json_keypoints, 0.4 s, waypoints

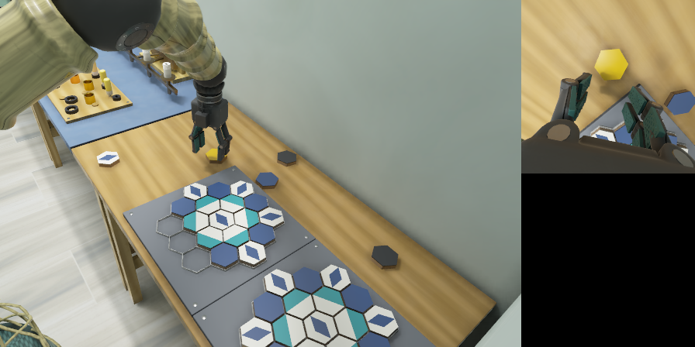R 804 -131 865, 0 0 -100, 41 -91 0, 64. Base. Camera 305 -825 1488, 55 54 -64, 74 -67 6
{"arm": {"points": [804.1, -130.7, 985.3, 786.4, -92.4, 865.4, 821.3, -168.8, 865.3]}, "base": [0.0, 0.0, 0.000]}

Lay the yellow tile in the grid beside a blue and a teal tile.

{"arm": {"points": [837.6, -109.5, 969.5, 826.4, -68.5, 849.7, 849.6, -149.2, 849.4]}}
